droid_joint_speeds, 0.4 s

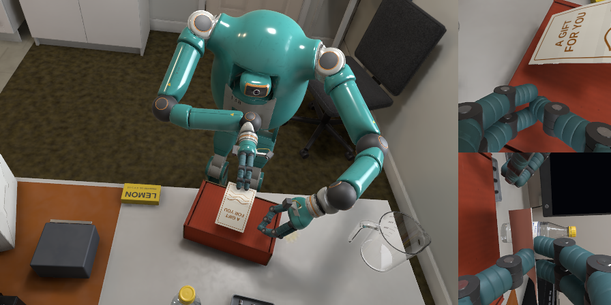R joints 72 20 -68 110 -18 -89 81, 536 89 174, 97 19 -16, 17 1 99, 0, tips 0 -7 145, 12 6 146, -12 6 146. L joints 65 53 -31 75 98 -72 45, 619 183 137, 26 -66 -70, -93 -36 0, 0, tips 0 4 144, 12 -6 146, -12 -4 146. Torso joints 464. Base. Camera 1122 129 991, -64 -11 -76, -30 95 12

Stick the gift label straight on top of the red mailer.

[0.00, -0.03, 0.00, -0.03, -0.01, -0.02, 0.00, 1.00, 0.000, 0.000, 0.000, 0.000, 0.000, 0.000, 0.000, 0.000, 0.000, 0.00, 0.00, 0.00, 0.00, 0.00, 0.00, -0.01, 1.00, 0.000, 0.000, 0.000, 0.000, 0.000, 0.000, 0.000, 0.000, 0.000, 0.000, 0.000, 0.000, 0.000]
